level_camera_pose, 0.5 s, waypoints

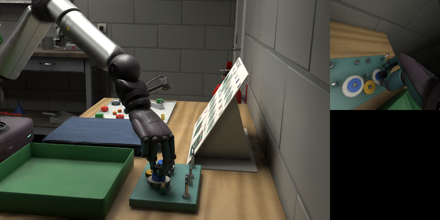R -9 340 851, 0 100 2, 62 1 -79, 18, tips 15 30 124, 24 64 126, 6 62 125, -10 41 57, -22 41 52. Base. Camera 412, 0 24 97, 100 -2 0
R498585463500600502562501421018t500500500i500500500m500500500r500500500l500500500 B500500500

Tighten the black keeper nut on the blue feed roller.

R498585463500600500458500409003t503511497i499493498m500495498r500503498
